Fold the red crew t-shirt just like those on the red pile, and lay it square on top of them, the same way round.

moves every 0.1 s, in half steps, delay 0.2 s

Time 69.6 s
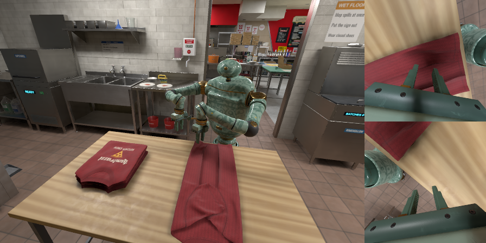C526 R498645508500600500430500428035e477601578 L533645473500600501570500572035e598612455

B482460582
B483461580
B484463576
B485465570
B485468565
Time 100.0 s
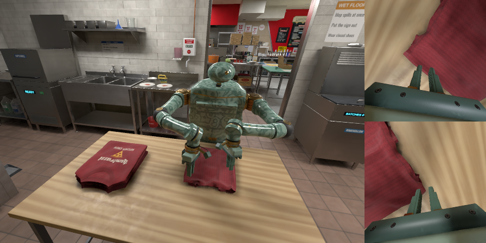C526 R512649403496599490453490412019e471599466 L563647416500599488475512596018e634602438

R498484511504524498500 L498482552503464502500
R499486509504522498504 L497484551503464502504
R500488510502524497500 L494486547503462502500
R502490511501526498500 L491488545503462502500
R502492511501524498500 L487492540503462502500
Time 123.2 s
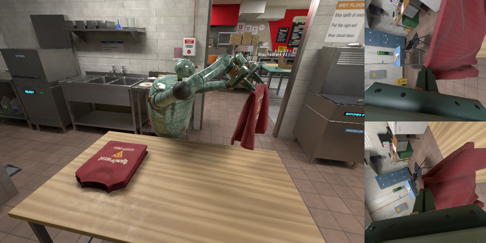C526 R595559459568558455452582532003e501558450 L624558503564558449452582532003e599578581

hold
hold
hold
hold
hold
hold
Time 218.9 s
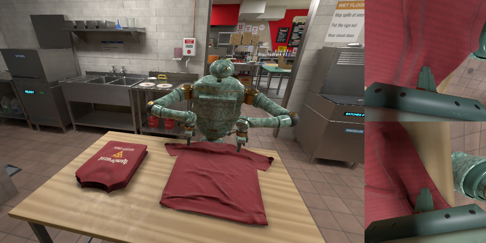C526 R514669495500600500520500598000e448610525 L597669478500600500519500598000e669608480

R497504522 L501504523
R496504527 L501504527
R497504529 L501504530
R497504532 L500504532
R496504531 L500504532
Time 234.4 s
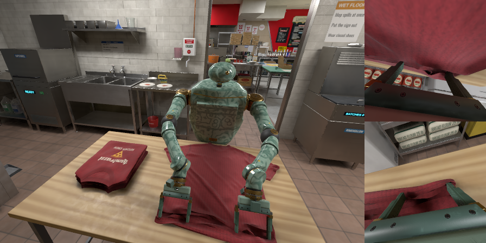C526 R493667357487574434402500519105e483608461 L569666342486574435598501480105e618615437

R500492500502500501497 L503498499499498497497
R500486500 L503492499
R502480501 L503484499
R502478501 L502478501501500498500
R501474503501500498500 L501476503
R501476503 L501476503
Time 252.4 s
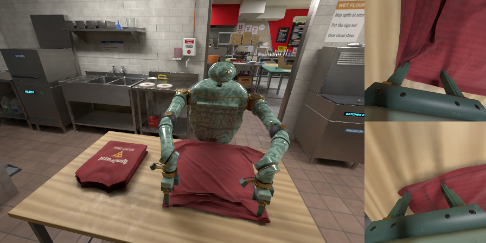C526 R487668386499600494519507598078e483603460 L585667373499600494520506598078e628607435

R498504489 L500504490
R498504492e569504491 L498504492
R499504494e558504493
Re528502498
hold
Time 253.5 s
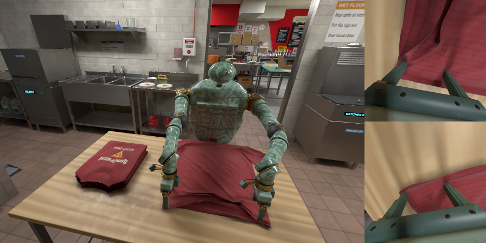C526 R487668384498600494519506598092e499604458 L585667371499600494520506598092e625607435

R498480496e448488506 L502482501
R501474503498500499500e437484508 L502474504
R502474508e441484508 L501474506
R502478508498500499494e454486507 L500476507500500500495
R505482511e464490507 L499482509
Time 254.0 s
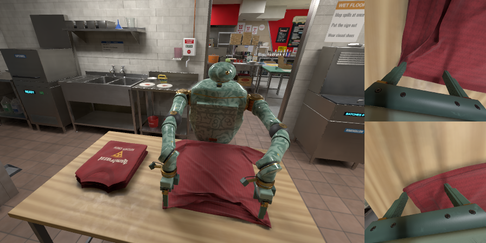C526 R487664383498600493519507598092e490601459 L585663371499600493520507598092e627606434

R510488514500500500484e471494507 L495488511500500500480
R529492518e475496505 L483494515
R552496519501500498485 L465496520500500500484
R576496523 L448496527
R593496527501500498484 L434496533500500500485
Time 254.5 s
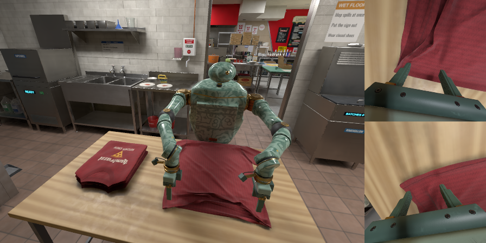C526 R491661386498600493519507598059e480599461 L583660374499600493520507598059e629604434

R600498527 L429496534
R600498524502500501485 L430498532502500501485
R585498521 L439498529
R565498518501500498494 L454498524500500500493
R538502512 L473500515
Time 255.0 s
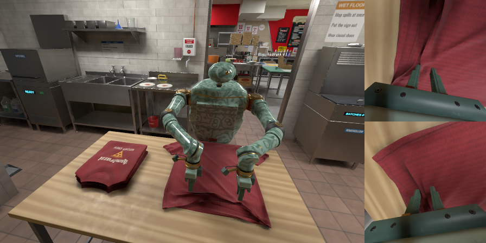C526 R515661392498600494520506598025e483598460 L566660382499600494520506598026e621604434

R519506508 L487506508
R507514505 L497516505
R502522504500500500497 L501522506500500500497
R501526503 L502526504
R499528502 L502528501
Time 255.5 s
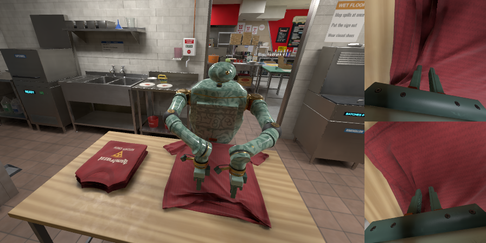C526 R522663394499600494520506598016e486599459 L561662385499600494520506598016e617605434

R499526502 L501526503
R499520502 L501520503
R501512503 L501512503500500500497
R501504503500500500497 L499504502500500500496
R500502500500500500496 L500504500
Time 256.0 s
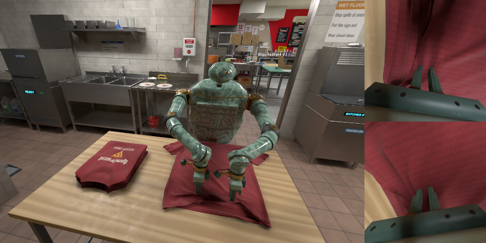C526 R522669394499600494520506598016e487603460 L561668385499600494520506598013e617608435

L500504500500500500503
R500502500500500500503
hold
hold
hold
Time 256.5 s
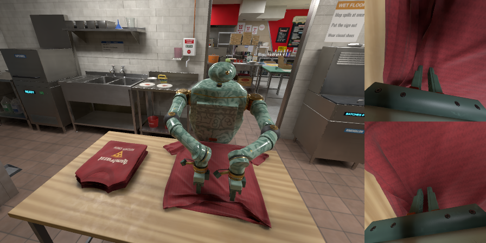C526 R522669395499600494520506598015e487603460 L561668385499600494520506598015e617608435

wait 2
R498502496500500500509 L499504497500500500509
R498502492500500500517 L500504493500500500518
R497502491 L500504490
R497502491500500500509 L500504490500500500509
R498502489 L498504489
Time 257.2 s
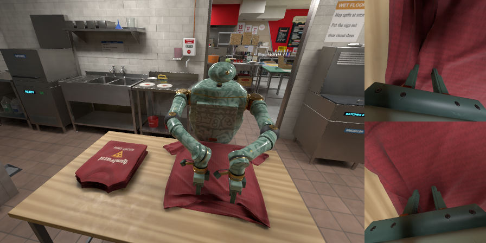C526 R522669394499600494520506598032e488603459 L561668384499600494520506598033e616608435

R498502489497500501508 L500504490500500500508
R496502488 L498504489
R496502488499500502509 L500504490497500501509
R498502489 L498504489
R498502489497498501508 L500504490498500499508
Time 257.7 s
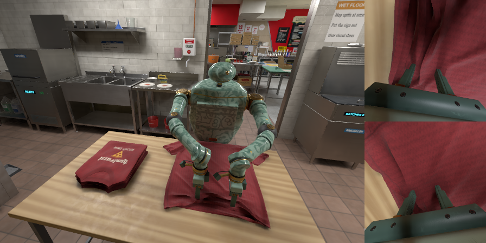C526 R521669391499600494520506598057e491603459 L560667381499600494520506598057e613608435

R496502488 L499504487
R498502489497500501509 L498504489497500501509
R499502487 L498504489497500501500
R499502487499500502508 L500504490497500501508
R496502488 L499504487
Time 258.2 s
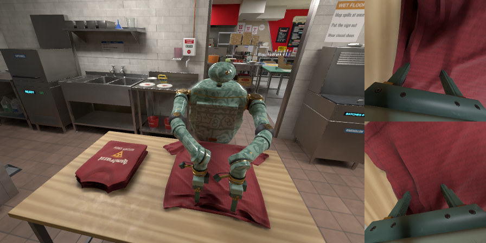C526 R521668389499600493520507598076e494603458 L560667379499600494520506598076e609608436

R498502489498500499509 L499504487497500501508
R499502487 L499504487
R499502487497500501508 L498504489498500499509
R497502486 L499504487
R497502486497500501509 L499504487497500501508
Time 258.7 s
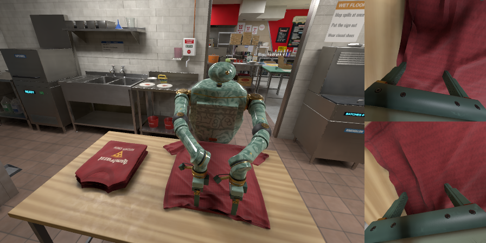C526 R520668386499600494520506598100e499603458 L559667376498600494520507598101e606607436

R497502486 L499502487
R499502487 L498504489
L500504490
hold
hold
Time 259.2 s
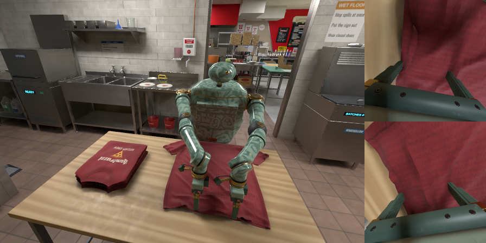C526 R520668384499600493520507598110e508603458 L559667374498600494520506598110e600606438

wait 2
L499504497
R499500497 L499502497
R500494500 L500496500
R501490503 L500490500
R502486504 L501486503
R503482507 L501482506
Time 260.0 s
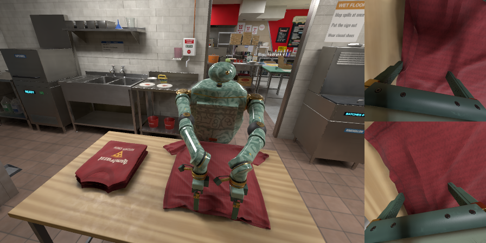C526 R520668384499600493520507598110e507603458 L559667374498600493520507598110e600606438

R502482508 L503482507
R502482508 L500482507
R500482507 L500482507
R500482507 L501482506
R501482506 L503482507
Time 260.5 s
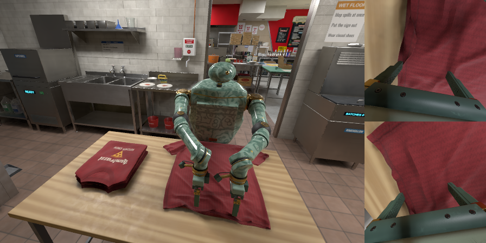C526 R520664385499600492520508598110e499601458 L559663375498600493520508598110e605605436

R499484504499496502497 L504484505498502499497
R498484503498490503500 L502484504497508498500
R492486504497482505491 L503486502494518498493
R486486503494474505500 L510486500492526497500e531492494
R478486504492468509493 L517488497491532496494
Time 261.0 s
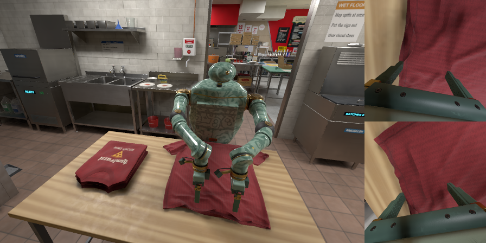C526 R520660386498600491516509598107e495598458 L559659376499600491522509597107e608603435

R471486504492466509500 L522486496489534495500
R462486506492466509493 L526486494489536495493
R456486504490464508500 L532488493489536495500
R453488504490464508494 L534490492489536495493
R452490503492464509500 L536490490489536495500
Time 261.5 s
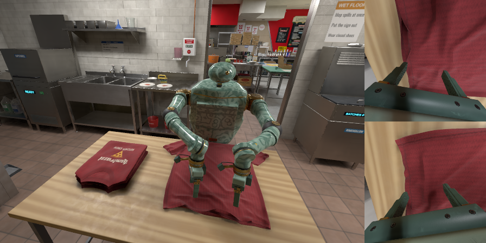C526 R514656387494598484489515598087e484595460 L564655375499598483549516586087e618602434

R453490504492464509493 L536492490489536495493
R454492503492464509500 L536494490489536495500
R460496502490464510494 L532494493489536495495
R467498499492464512500 L529496493490536493500
R470498499494466513496 L524498493491534492496
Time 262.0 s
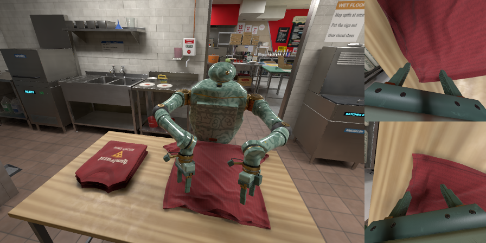C526 R501654387494596474456521587074e470593465 L573653373496596473574521564073e630604434

R472498498494468513500 L523500491491532489500
R473498496494470513496 L521500490491530489496
R476500496495470514500 L520500489491530489500
R479500495495472514497 L521500487492528490497
R479500495495472514500 L518500488492528490500
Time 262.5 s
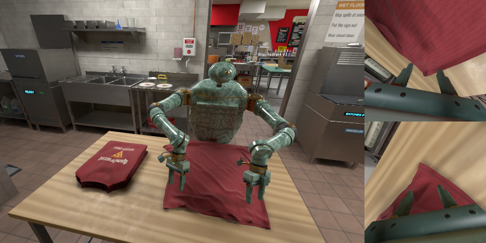C526 R493654387492594466429519568060e463593468 L579653370495594466591518536060e638606436

R479500495497474512497 L515502489492526490497
R481502496497474512500 L515502489491526492500
R483502496495476511497 L515502489491524492497
R485502494496476509500 L512502489492524490500
R486504495496478509500 L510502490494522491497
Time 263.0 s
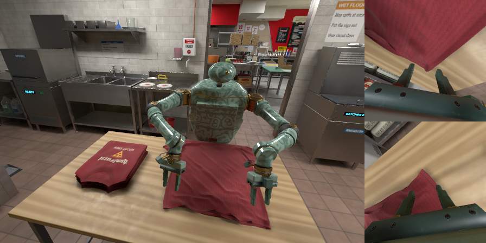C526 R488654385490592461413511548054e460592470 L584654367494592460599512511054e642607437

R487504494496480509500 L511502488493520493500
R489502495496482509496 L512502489495518494500
R491502496497484508500 L508504491495518494500
R492504497498484506500 L507504493495516494497
R493504495498486506500 L506504495496514495500
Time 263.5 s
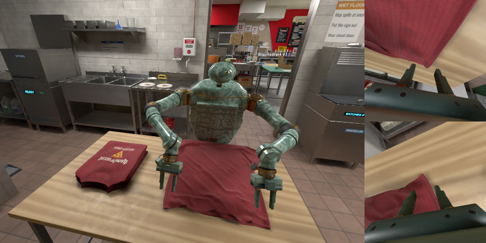C526 R484655384490589456405504530047e458593471 L587655363492589456600504491048e644608438

R495502497498490506500 L505500496498510496500
hold
R499498502500498500497 L500498500
R499498502500500500497
hold
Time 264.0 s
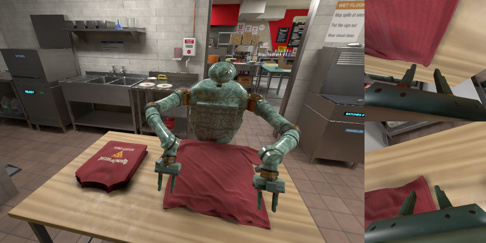C526 R483656382491588454402500519047e458593472 L588656362491588454598500481045e645609438

hold
hold
R501508496 L499508497
R501518491498500499500 L499518494497500501500
R502528487497500501500 L498526492
R503530485497500501500 L498530492497500501500
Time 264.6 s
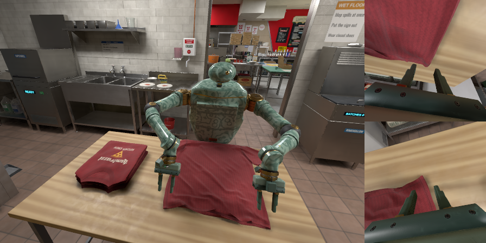C526 R483657382491588454402500519044e458594472 L588656361491588454598500481045e644609438

R501532484497500501500 L498532492497500501500
R501534484496500499500 L500532490497500501500
R502528487 L498528492497500501500
R501522488497500501500 L499522494497502501500
hold
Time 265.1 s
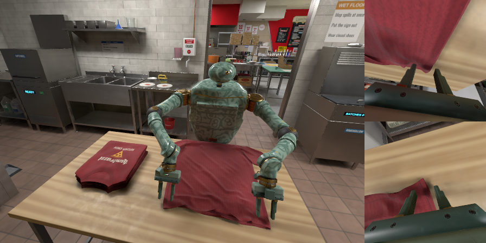C526 R483665378491587452402500519044e462600469 L588664359491587452598500481045e642613439

R501504498 L500504500
hold
hold
hold
hold
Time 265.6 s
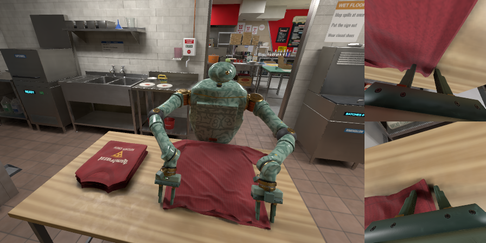C526 R483668376491587451402500519044e464602469 L587667358490586451598501480045e641614439

hold
R499500502500500500496 L502504501500500500494
R497500501500500500490 L502502501501500498489
hold
R497500501500500500490 L503502499499498497490
R497500501500500500490 L503502499498498499490
R497502501502500501497 L503502499500500500497
